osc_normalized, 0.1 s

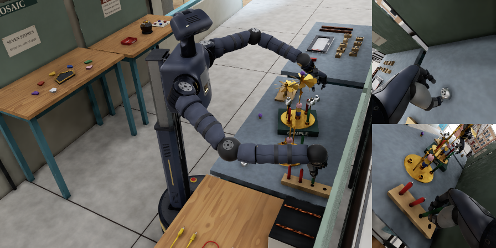R 637 -320 90, 14 -1 -99, 2 100 -1, 4, tips 15 37 124, 24 57 126, 6 56 125, -10 40 59, -21 39 53. L 676 401 80, 0 0 -100, -87 -49 0, 23, tips 15 -21 125, 15 -73 126, 7 -44 74, -10 -41 66, -21 -40 59. Base. Camera 503 -1385 1103, -28 76 -58, 96 27 -11

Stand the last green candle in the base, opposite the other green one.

[-0.058, 0.069, 0.053, 0.004, -0.005, 0.029, 1.00, 0.000, 0.000, 0.000, 0.000, 0.000, 0.000, 0.000, 0.000, 0.000, 0.001, 0.004, -0.008, -0.003, 0.007, -0.007, 0.000, 0.000, 0.000, 0.000, 0.000, 0.000, 0.52, 0.000, 0.000, 0.000, 0.000, 0.000, 0.000, 0.000, 0.000, 0.000, 0.000, 0.000, 0.000, 0.000, 0.000, 0.000, 0.000, 0.000, 0.000]
